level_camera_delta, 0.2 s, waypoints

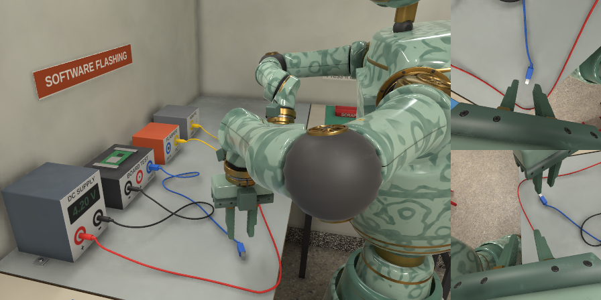R 118 393 713, -7 82 -56, -99 0 13, 31. L 30 444 586, -1 100 0, 98 1 19, 29. Base. Camera 511, 0 42 91, 100 0 0

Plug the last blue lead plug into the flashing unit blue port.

R501499500500500501500 L503515499499502500500 B500500500
